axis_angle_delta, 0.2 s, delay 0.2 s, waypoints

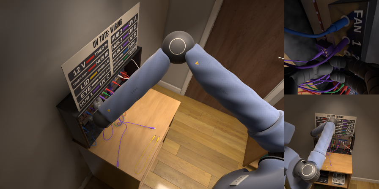R 910 59 171, 71 -25 -66, 67 -3 74, 0, tips 0 -9 158, 15 5 159, -15 7 159. Base. Camera 311 341 1132, 41 -45 -79, -68 -73 7

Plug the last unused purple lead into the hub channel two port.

position: 0.6 0.2 0.0; rotation: -0.74 0.10 0.67 0.6; thumb: 0.0 0.3 -0.2; index: 0.0 0.0 0.0; middle: 0.0 -0.3 -0.1
base: 0.0 0.0 0.0
